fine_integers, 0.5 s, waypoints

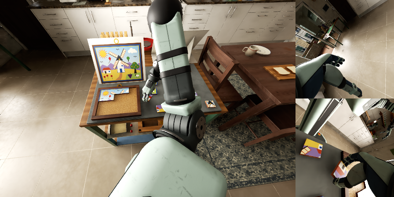R 311 -354 71, 10 1 -99, -7 100 1, 45, tips 12 10 105, 20 68 105, 6 68 106, -9 36 47. L 454 379 261, 0 1 -100, -99 -15 0, 81, tips 13 10 103, 18 -89 104, 3 -89 105, -11 -90 102. Base. Head -53 55. Camera 96 -57 576, 34 -46 -82, -80 -60 0
31086,-35352,7092,-1100,30386,156,4526,1229,1022,10461,2017,6797,10533,589,6820,10559,-869,3585,4717,45360,37895,26067,-23807,20430,55,8060,1262,1030,10332,1774,-8899,10427,336,-8948,10526,-1055,-9013,10209,0,0,0,-9302,9602

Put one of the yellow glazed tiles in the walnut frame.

39857,-24339,7199,-6317,29656,523,3125,1429,2422,10261,1941,6272,10534,560,6078,10433,-867,3588,4710,45339,37885,26087,-23684,20601,22,8060,1259,1028,10332,1776,-8899,10427,336,-8949,10526,-1057,-9013,10209,19,-9,10,-9272,9601
